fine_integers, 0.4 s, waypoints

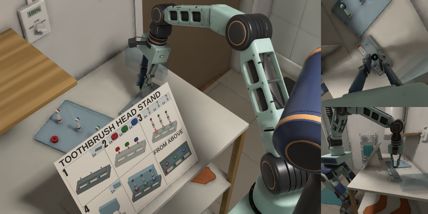R 639 -88 923, 8 29 -95, 96 -27 0, 23. Base. Camera -175 674 2078, 45 -47 -75, -72 -70 1
63855,-8818,92336,-23332,-17773,-3646,2312,0,0,0

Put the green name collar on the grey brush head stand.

63809,-8869,91945,-23343,-17754,-3627,0,-13,-6,-1
